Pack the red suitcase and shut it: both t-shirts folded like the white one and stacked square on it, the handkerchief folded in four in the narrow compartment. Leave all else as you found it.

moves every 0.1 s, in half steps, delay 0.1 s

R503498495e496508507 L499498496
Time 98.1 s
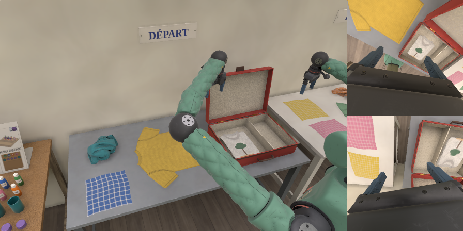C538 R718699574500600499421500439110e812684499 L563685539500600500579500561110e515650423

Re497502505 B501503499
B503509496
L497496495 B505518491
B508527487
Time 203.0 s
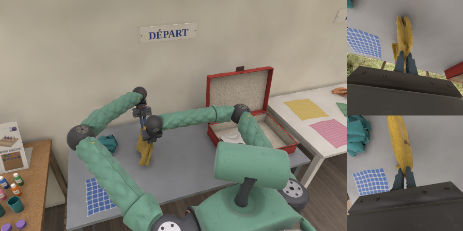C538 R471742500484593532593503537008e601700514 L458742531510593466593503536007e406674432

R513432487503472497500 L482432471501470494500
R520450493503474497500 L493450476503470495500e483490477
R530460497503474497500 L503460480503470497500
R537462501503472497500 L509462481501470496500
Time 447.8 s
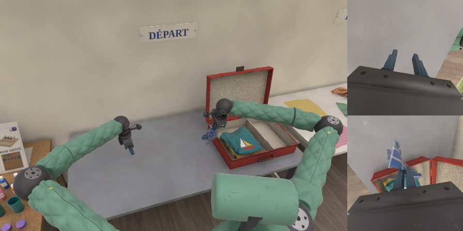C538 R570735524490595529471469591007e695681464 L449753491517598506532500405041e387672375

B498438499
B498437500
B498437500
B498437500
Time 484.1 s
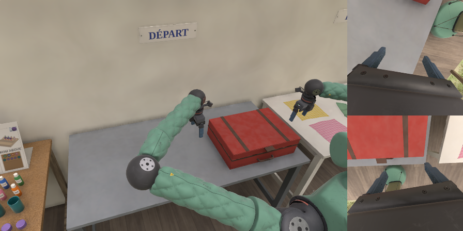C538 R687713522497600508588498548099e811675494 L537715494509600503532500405100e480660377

hold
hold
hold
hold
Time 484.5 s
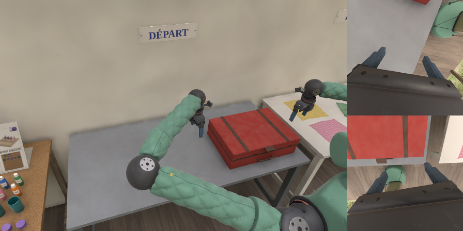C538 R687713522497600508588498548099e811675494 L537715494509600503532500405100e480660377

done
